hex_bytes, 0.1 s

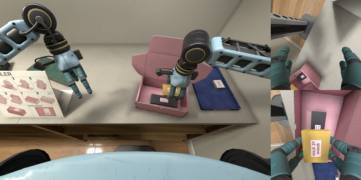R 164 408 251, 1 100 0, 11 0 99, 52, tips 19 -34 131, 19 35 131, -19 34 131, -19 -34 131. L -212 353 248, 17 94 -30, -47 34 81, 112, tips 19 66 131, 19 -66 131, -19 -66 131, -19 66 131. Base. Head 0 58. Camera 537, 0 85 53, 100 0 0

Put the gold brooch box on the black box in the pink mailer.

8267FE8047FF7FC81EAA1800800800800800800800800800800800800805806800800800800000800800800800800800800800800800800800800800800800800
